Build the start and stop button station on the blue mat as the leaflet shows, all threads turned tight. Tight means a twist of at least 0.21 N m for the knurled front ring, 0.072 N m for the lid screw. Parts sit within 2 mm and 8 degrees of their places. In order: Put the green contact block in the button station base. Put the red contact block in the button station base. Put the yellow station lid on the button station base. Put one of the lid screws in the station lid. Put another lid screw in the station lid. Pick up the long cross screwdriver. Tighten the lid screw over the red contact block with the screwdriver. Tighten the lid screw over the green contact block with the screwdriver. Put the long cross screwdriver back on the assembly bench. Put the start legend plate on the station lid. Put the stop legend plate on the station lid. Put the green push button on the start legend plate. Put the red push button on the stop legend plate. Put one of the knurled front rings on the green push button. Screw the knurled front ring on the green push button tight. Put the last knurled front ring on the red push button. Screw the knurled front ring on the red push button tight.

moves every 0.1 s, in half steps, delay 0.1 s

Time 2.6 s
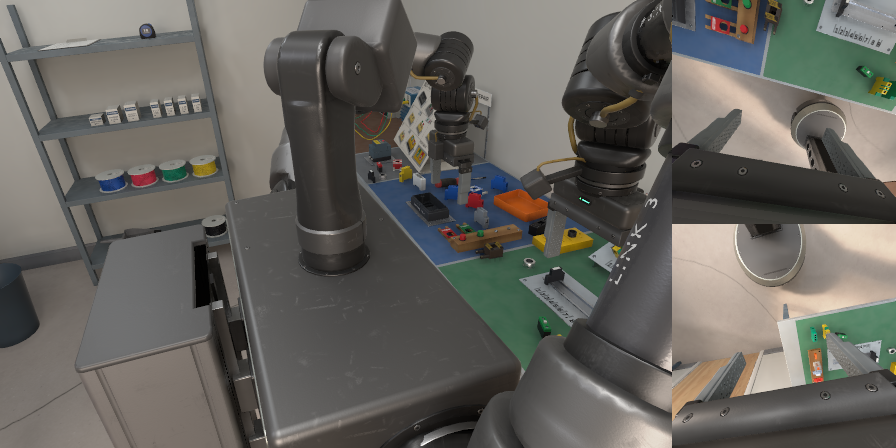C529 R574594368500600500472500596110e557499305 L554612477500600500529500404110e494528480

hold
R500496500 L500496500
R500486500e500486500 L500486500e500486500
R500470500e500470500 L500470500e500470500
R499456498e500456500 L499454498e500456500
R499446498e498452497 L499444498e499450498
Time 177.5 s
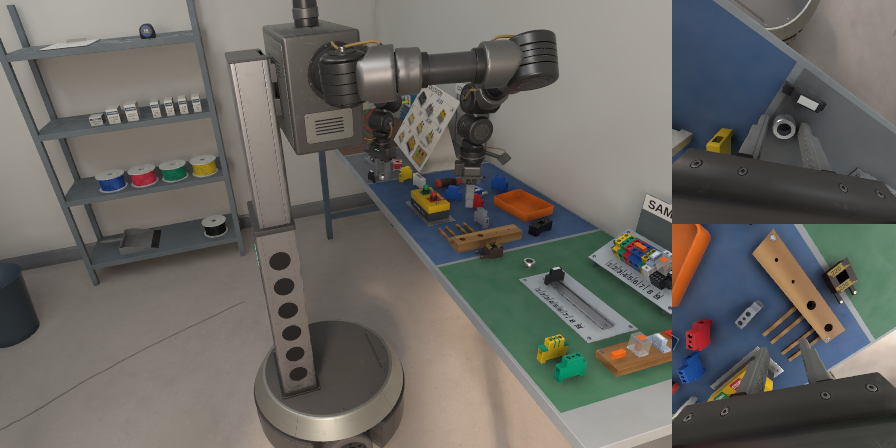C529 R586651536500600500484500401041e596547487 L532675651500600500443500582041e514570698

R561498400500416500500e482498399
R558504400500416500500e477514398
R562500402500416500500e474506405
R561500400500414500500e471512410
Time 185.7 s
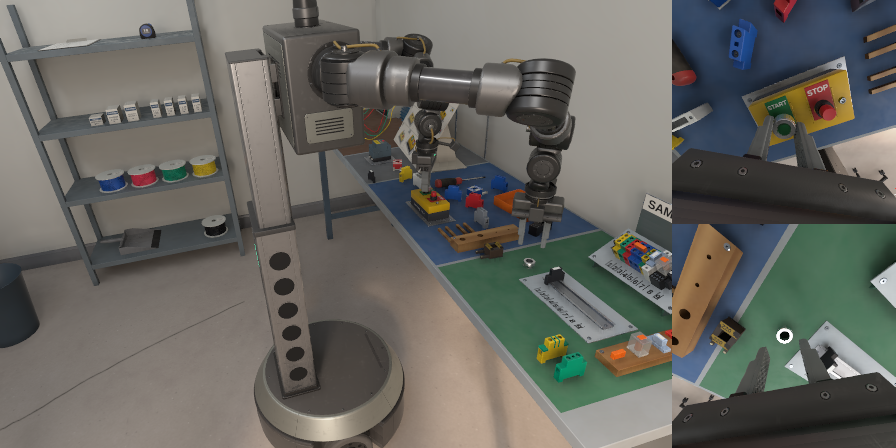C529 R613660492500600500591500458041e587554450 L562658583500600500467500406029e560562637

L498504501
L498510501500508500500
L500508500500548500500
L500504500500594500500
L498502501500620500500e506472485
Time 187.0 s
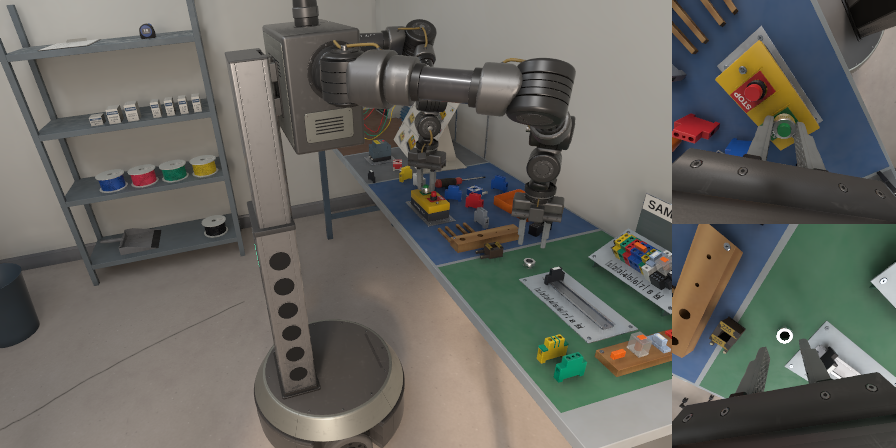C529 R613660492500600500591500458041e587554450 L562660583500600500423500564029e562551631

Re501498502 L498502501500628500500e499508506
L498502501500630500500
Re500498500 L498502501500630500500e499508506
L497502502500628500500
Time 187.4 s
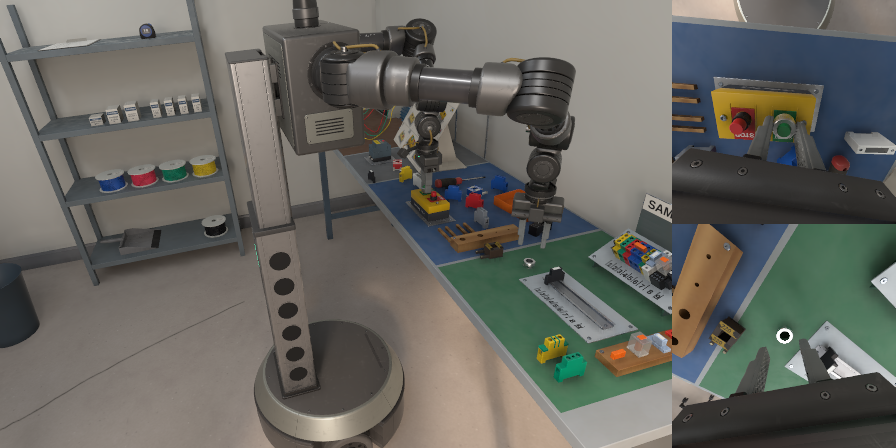C529 R613660492500600500591500458041e587554451 L562660583500600500500500600029e562551630

Re500502500 L497502502500628500500e500502503
Re500504500 L497502502500628500500e500506503
L497502502500628500500
Re501500502 L497502502500628500500e500506503
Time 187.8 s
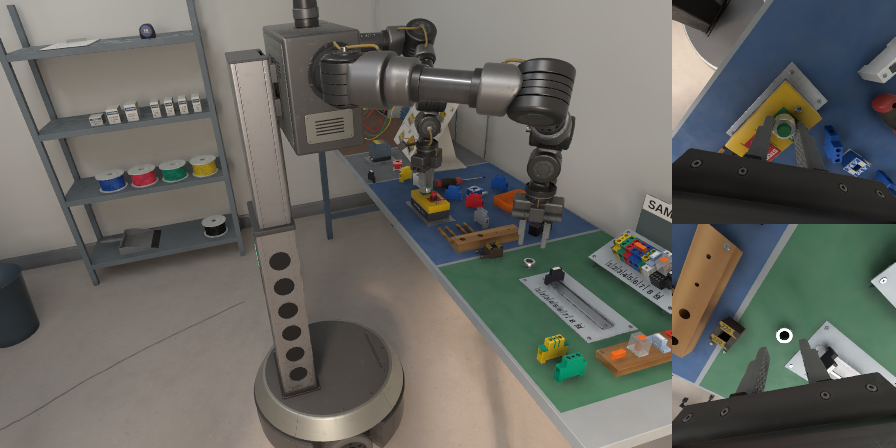C529 R613660492500600500591500458041e587554450 L562660583500600500577500564029e562551630

L497502502500628500500
Re500500500 L497502502500628500500e499506506
L497502502500628500500
Re501500502 L497502502500628500500e499508506
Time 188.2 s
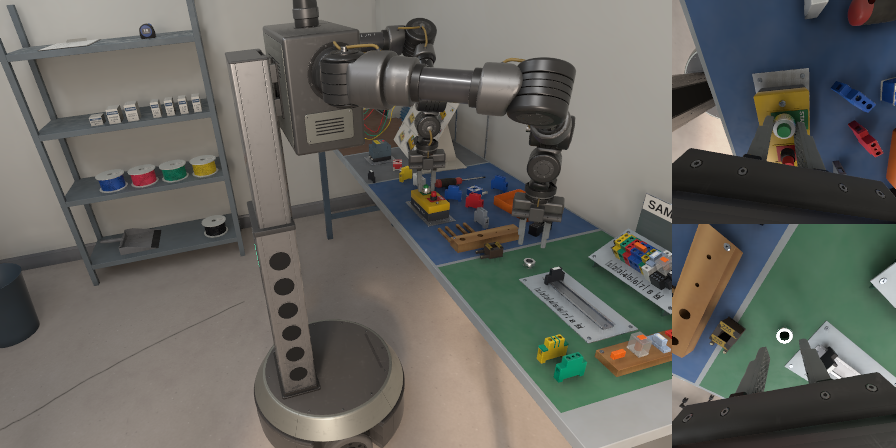C529 R613660492500600500591500458041e587553450 L562660583500600499598500482029e562550630

Re501500502 L500502503500628500500e500504500
L500502503500628500500
L500502503500622500500
L500502503500580500500
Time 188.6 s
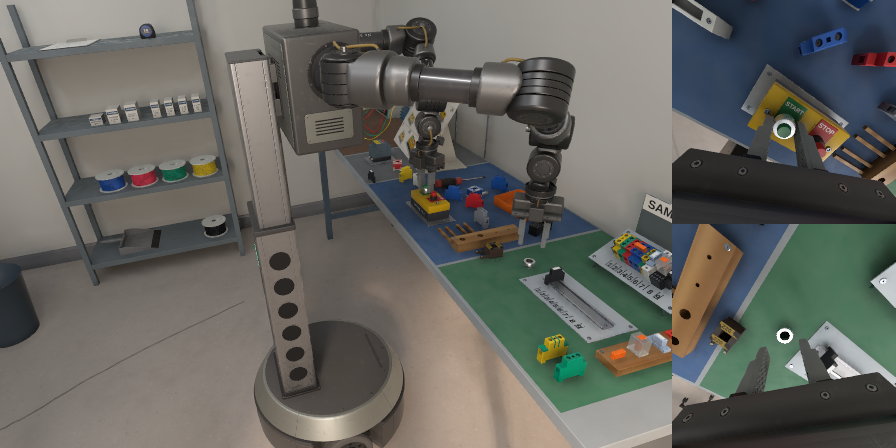C529 R612660492500600500591500458041e587553451 L562660583500600500550500413029e562550630

L500502503500534500500
hold
hold
L498502501500500500510
L498502501500500500508
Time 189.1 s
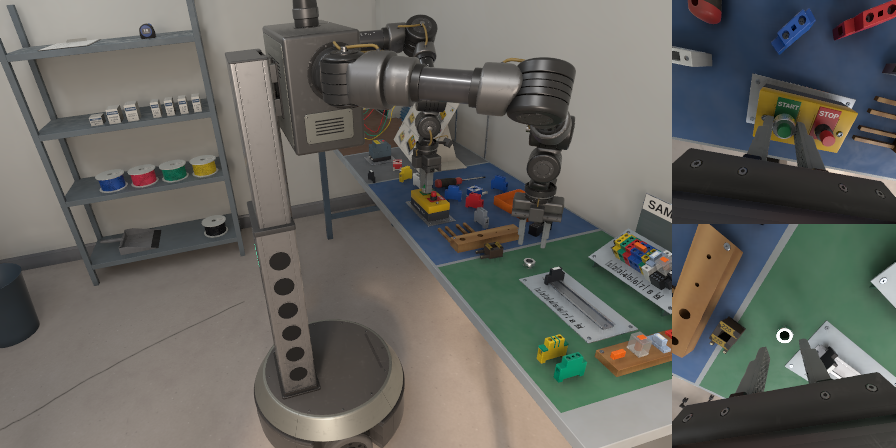C529 R612660492500600500591500458041e587553450 L562660583499600500527500404029e562548628

hold
L500502500500498500500
L501500502500490500500
L500498500500452500500
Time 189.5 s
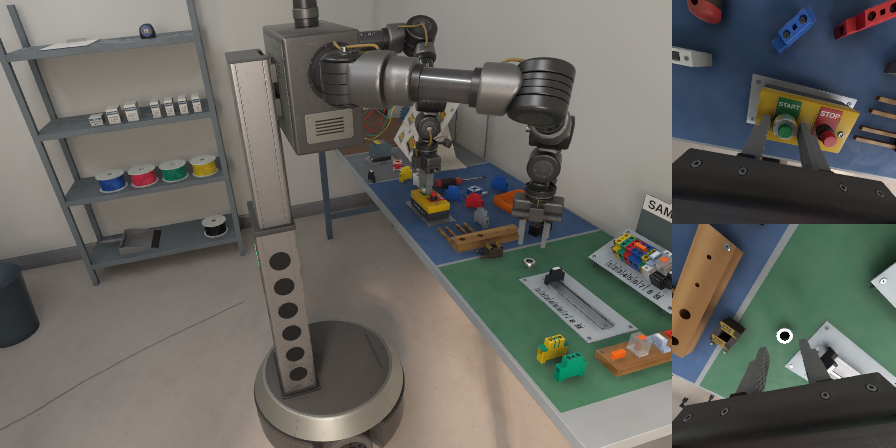C529 R613660492500600500591500458041e587553450 L561660583499600500527500404037e562548628

L500496500500408500500
L500498500500382500500
L501500502500376500500
L500500500500378500500
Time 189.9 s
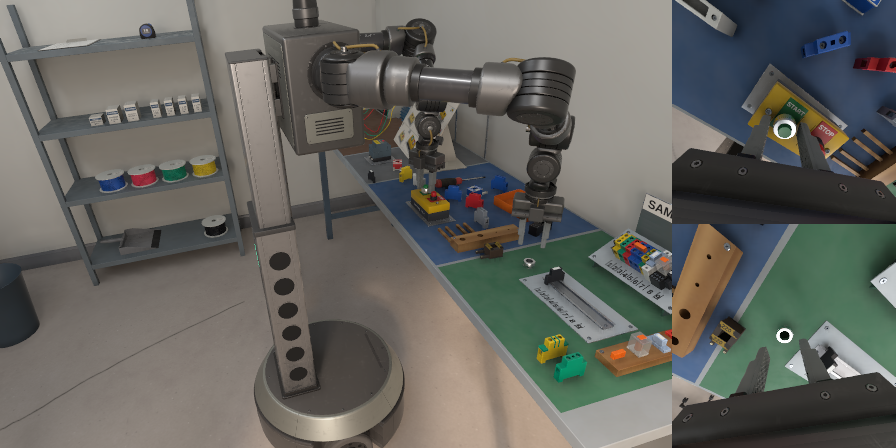C529 R613660492500600500591500458041e587553450 L562660583499600499571500429037e562552631

L500500500500376500500
L500500500500374500500e497520512
L498500501500374500500
L500500500502374499500
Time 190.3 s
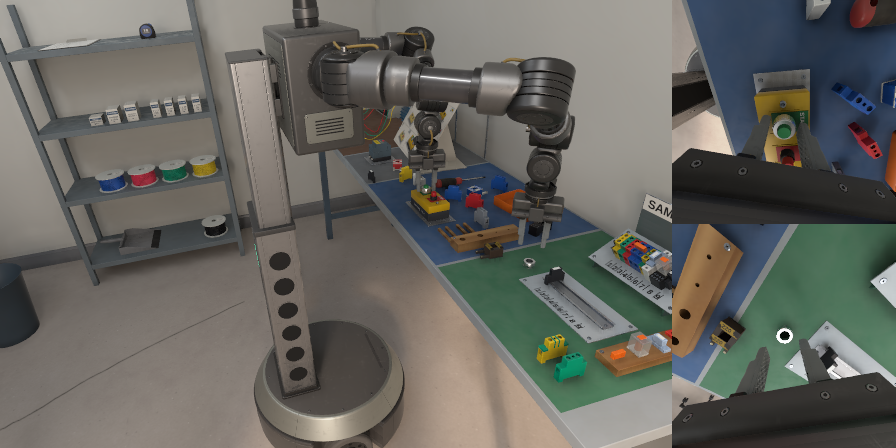C529 R613660492500600500591500458041e587554450 L562660583500600499600500506037e561557635

L499500498500376500500
L499500498500376500500
L498500501500376500500
L500500500500376500500
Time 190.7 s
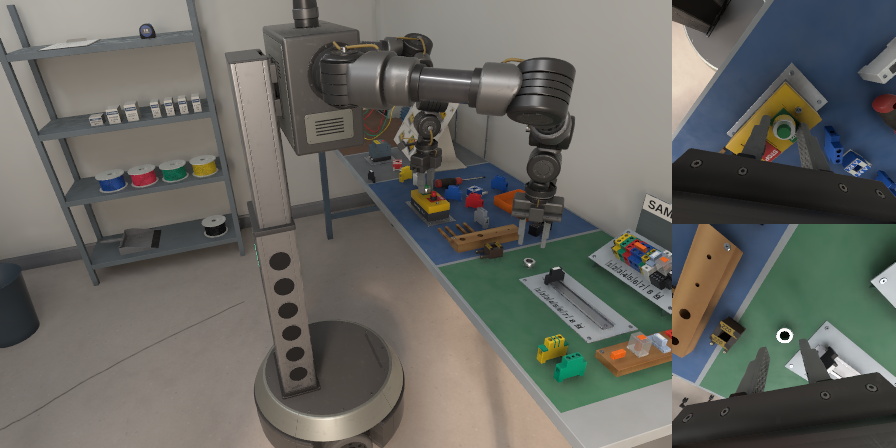C529 R613660492500600500591500458041e587554450 L562660583500600499562500579037e560562637

L500500500500376500500e500500500
L500500500500376500500
L500500500500376500500e502494496
L500500500500376500500e502494496
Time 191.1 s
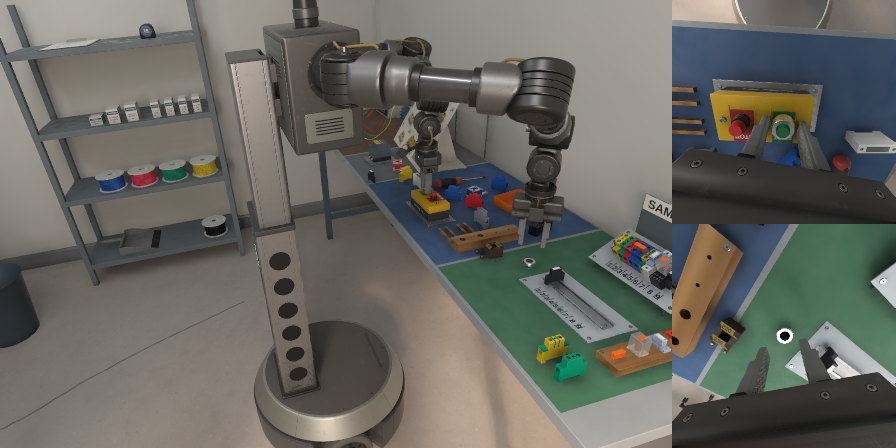C529 R613660492500600500591500458041e587553450 L562660583501600500481500598037e559564638

L500498500500376500500
L498500501501374502500e500500497
L498502501501376502500e500500497
L500500500500376500500e500498497
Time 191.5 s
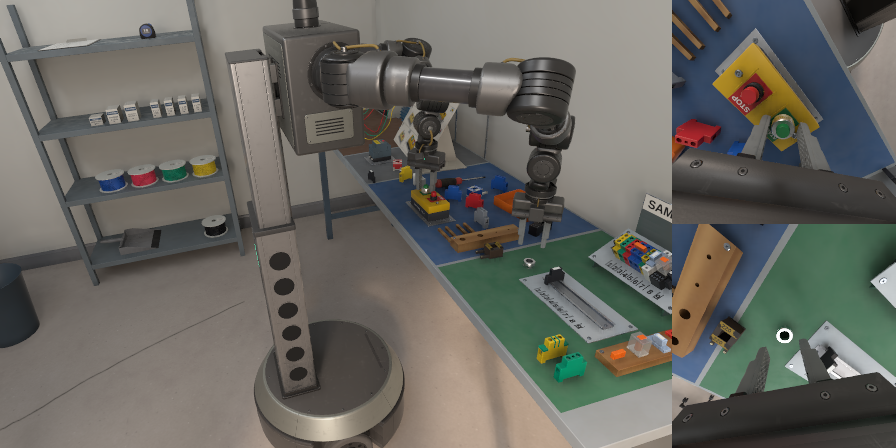C529 R613660492500600500591500458041e587553450 L561660583500600500414500551037e559565637

L500500500500376500500e502494499
L500500500500376500500
L500498500500382500463
L498500501500422500500e496512505
